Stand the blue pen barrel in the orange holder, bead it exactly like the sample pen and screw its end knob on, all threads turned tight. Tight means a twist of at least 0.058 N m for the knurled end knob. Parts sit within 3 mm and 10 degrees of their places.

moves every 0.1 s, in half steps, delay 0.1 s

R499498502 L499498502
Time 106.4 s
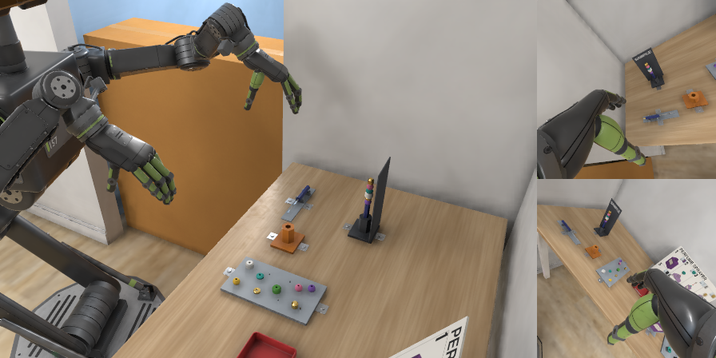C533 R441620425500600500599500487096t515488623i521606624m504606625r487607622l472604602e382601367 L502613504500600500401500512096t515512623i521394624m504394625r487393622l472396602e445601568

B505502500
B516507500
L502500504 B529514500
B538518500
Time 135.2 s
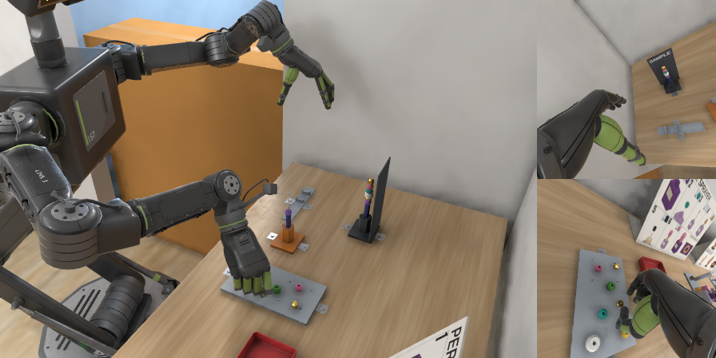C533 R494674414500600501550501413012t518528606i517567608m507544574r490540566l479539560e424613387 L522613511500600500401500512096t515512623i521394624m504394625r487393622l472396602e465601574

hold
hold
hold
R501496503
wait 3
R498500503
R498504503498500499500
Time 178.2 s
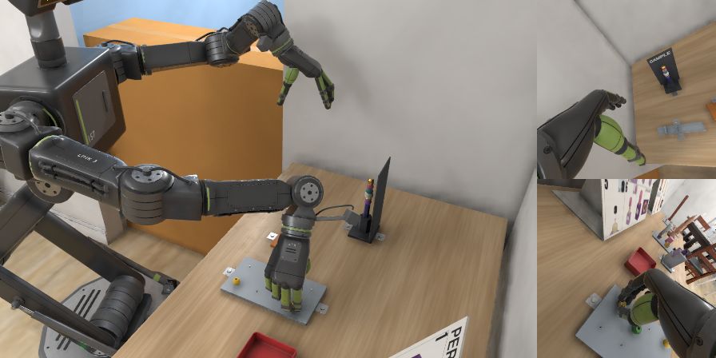C533 R514674405500600500470500405008t515533624i524555626m506555625r490540566l479539560e447616417 L522613511500600500401500512096t515512623i521394624m504394625r487393622l472396602e465601574

R497490501t501512496i499496498
R497478501t501509497m500496498r500500497l501501497
R497464505498492499500m499495498r500500497
R495456514498482499500l500500498
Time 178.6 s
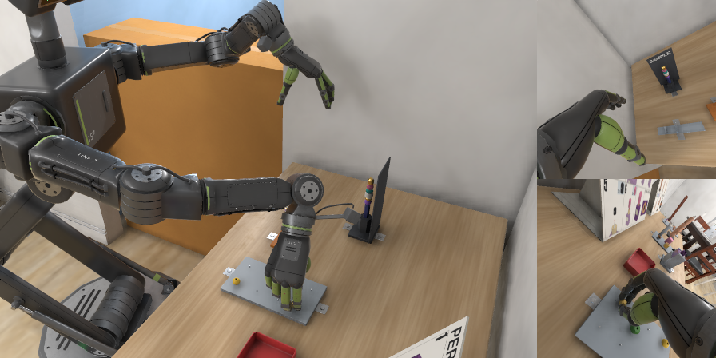C533 R514673405500600500470500405005t516537623i524557625m507557625r490540563l479539557e447615416 L522613511500600500401500512096t515512623i521394624m504394625r487393622l472396602e465601574

R495454521500468500500r500500497l500500498
R497458529500454500500
R495464535499446502500r500501497l500501498
R494464537499444502500
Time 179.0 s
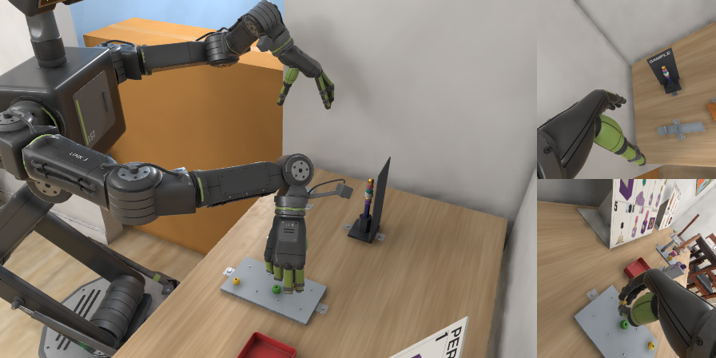C533 R514664409501600500492500400005t516536623i524557625m506556625r490540560l479540554e443610409 L522613511500600500401500512096t515512623i521394624m504394625r487393622l472396602e465601574

R497464537500444500500t500508498i498495499r500501498l500501498
R497464537500444500500
R495464535502444501500
R495464535502446501500i499494498r499501499l500501499e483488476
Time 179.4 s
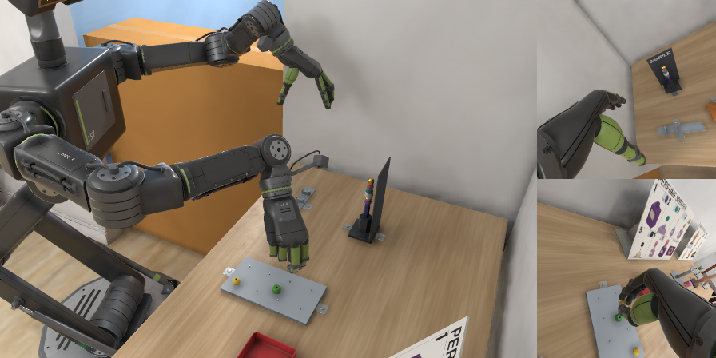C533 R513657417501600499534499406005t515536624i523557625m505556625r490541557l478541552e439605402 L522613511500600500401500512096t515512623i521394624m504394625r487393622l472396602e465601574

R497464537500446500500e483490479
R496462538500444500500e480490476
R495462535500444500500r500502499
R497464537500444500500
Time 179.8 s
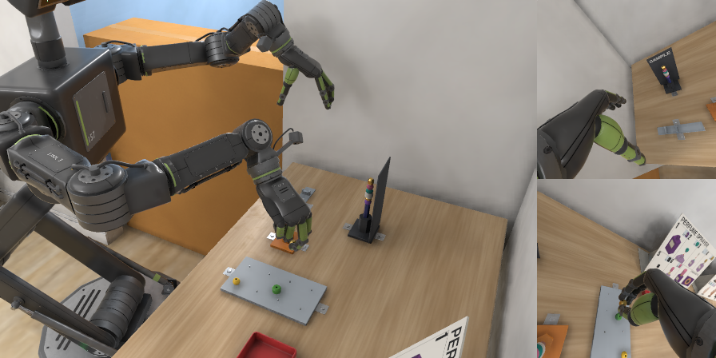C533 R513649424500600500569500428005t515536624i523557625m505556625r490542556l478542551e435603396 L522613511500600500401500512096t515512623i521394624m504394625r487393622l472396602e465601574

R496464538501444498500
R494464537501444498500
R497464537500444500500
R497464537500444500500
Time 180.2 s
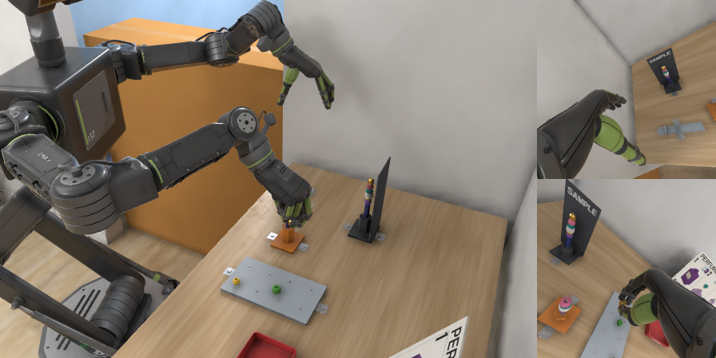C533 R513642432501600500593499462005t515536624i523556625m505556625r490543556l478542551e431600392 L522613511500600500401500512096t515512623i521394624m504394625r487393622l472396602e465601574

R496468538500444500500
R494474540500444500500
R495484543500446500500
R495492545500446500500
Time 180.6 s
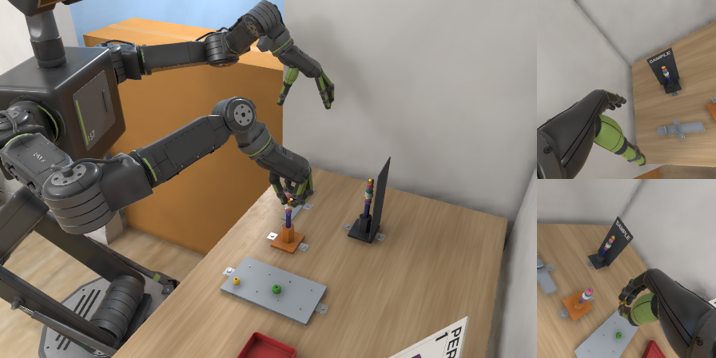C533 R512636440501600500600499503005t515536624i523556625m505556625r490543556l478542551e430599391 L522613511500600500401500512096t515512623i521394624m504394625r487393622l472396602e465601574

R496500548500446500500
R496502548500448500500
R495504543500460500500
R495502535500478500500
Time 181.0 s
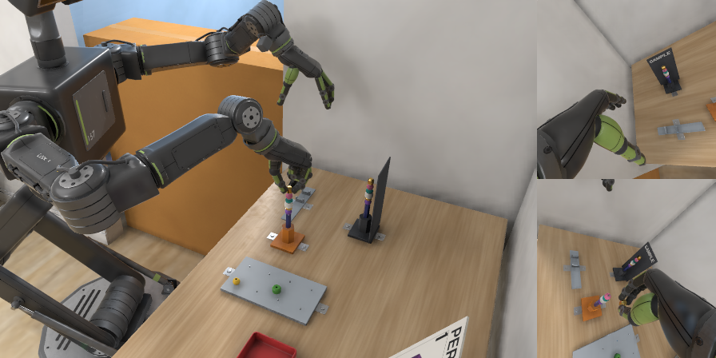C533 R512635450501600500591500542005t515536624i523556625m505556625r490543556l478542551e432601394 L522613511500600500401500512096t515512623i521394624m504394625r487393622l472396602e465601574

R496500524500492500500
R497498512
hold
hold
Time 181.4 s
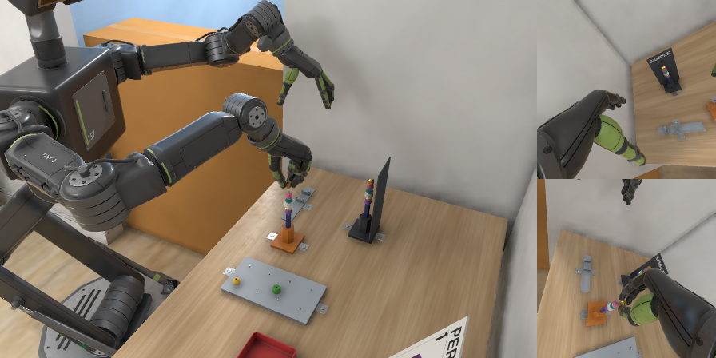C533 R512636456501600500586500551005t515536624i523556625m505556625r490543556l478542551e434601396 L522613511500600500401500512096t515512623i521394624m504394625r487393622l472396602e465601574

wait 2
R499500502
R499504504503498499500
R501508506
R501508503
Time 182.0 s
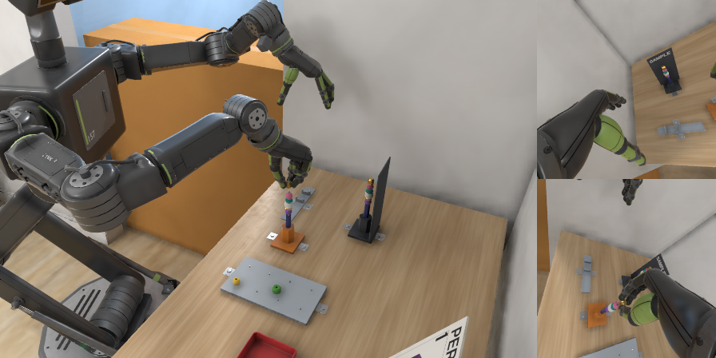C533 R512637456501600501586499552005t515536624i523556625m505556625r490543556l478542551e434602396 L522613511500600500401500512096t515512623i521394624m504394625r487393622l472396602e465601574

R499510502
R499510502
R497508501
R497508501
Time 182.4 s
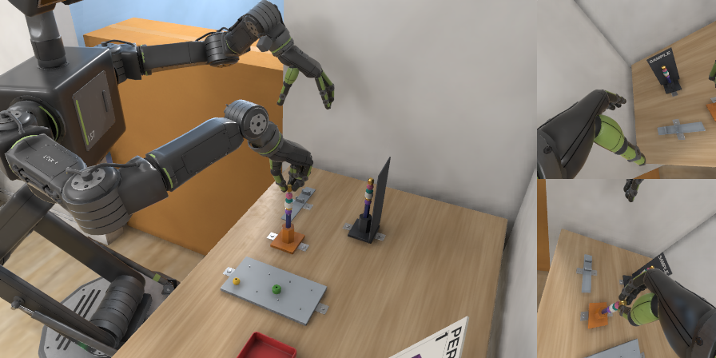C533 R512639456501600501586499552005t515536624i523556625m505556625r490543556l478542551e434603396 L522613511500600500401500512096t515512623i521394624m504394625r487393622l472396602e465601574

R497508501
hold
R497498501
hold
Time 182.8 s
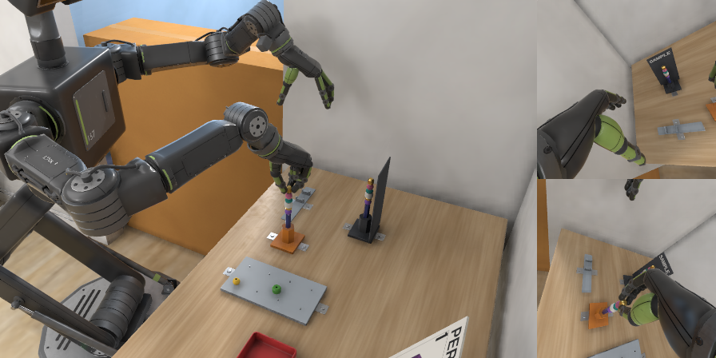C533 R512640456501600501586499552005t515536624i523556625m505556625r490543556l478542551e434604396 L522613511500600500401500512096t515512623i521394624m504394625r487393622l472396602e465601574

R499498502
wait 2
Rt499509498m501497499
R497500501500508500500
R497500498500524500500
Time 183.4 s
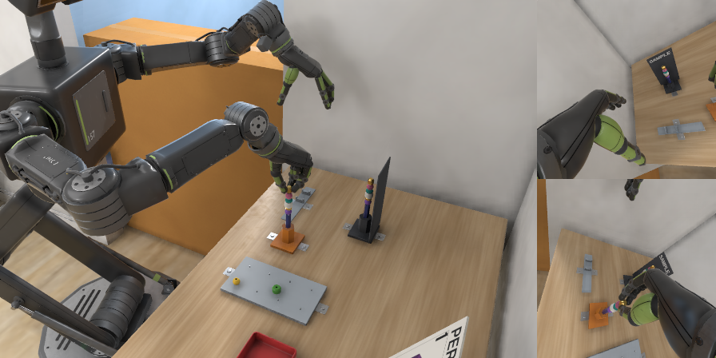C533 R512640456501600501586499552005t515536624i523556625m506556625r490543556l478542551e434604396 L522613511500600500401500512096t515512623i521394624m504394625r487393622l472396602e465601574

R497502498499548502500e505496506
R498502499499574502500
R499502502499594502500
R499502502500606500500t502509497m499495498
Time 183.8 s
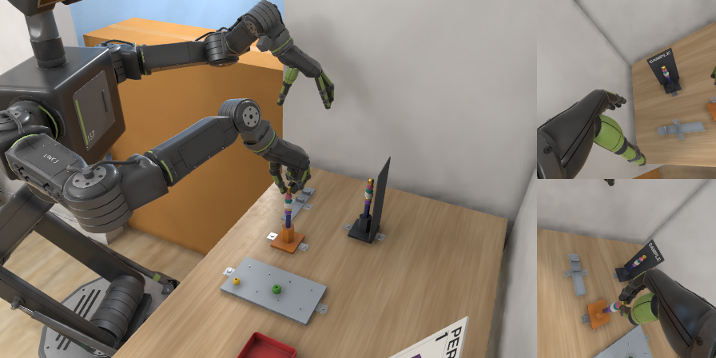C533 R512640456500600501598500520005t513536624i523556625m507557625r490543556l478542551e435602397 L522613511500600500401500512096t515512623i521394624m504394625r487393622l472396602e465601574

R501502503500610500500
R502502501500610500500
R499502502497610501500t504509497
R497502501499612502500e540468600
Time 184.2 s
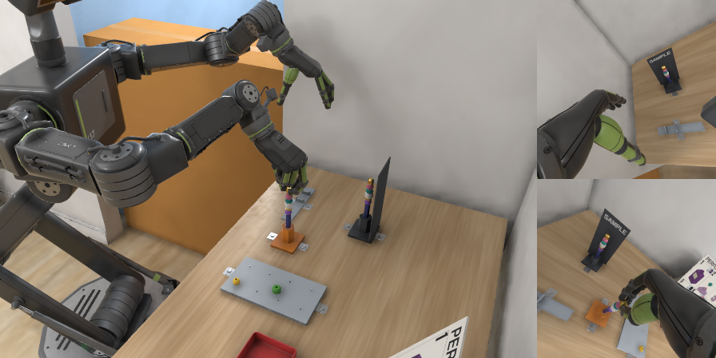C533 R512640456500600502584501445005t513536624i523555625m506557625r490543556l478542551e444599410 L522613511500600500401500512096t515512623i521394624m504394625r487393622l472396602e465601574

R497502501499612502500e532446609
R497502498497612501500e523446615
R497500498497604501500e516464615
R498498499500582500500
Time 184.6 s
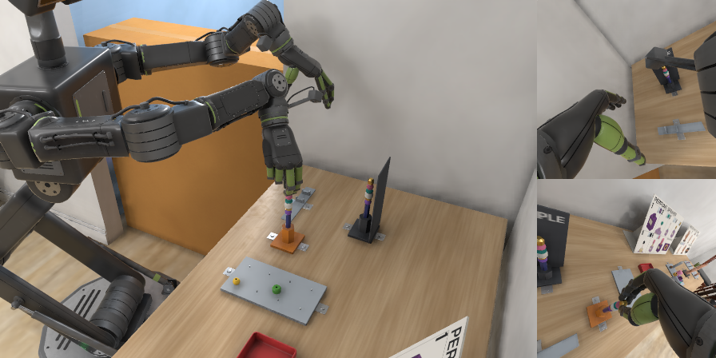C533 R512640456500600501517501401005t514536624i523555625m506556625r490543556l478542551e450589431 L522613511500600500401500512096t515512623i521394624m504394625r487393622l472396602e465601574

R498498499500562500500e508514573
R497500498500552500500e506514572
R497500498500548500500e499512582
R497498501501532498500
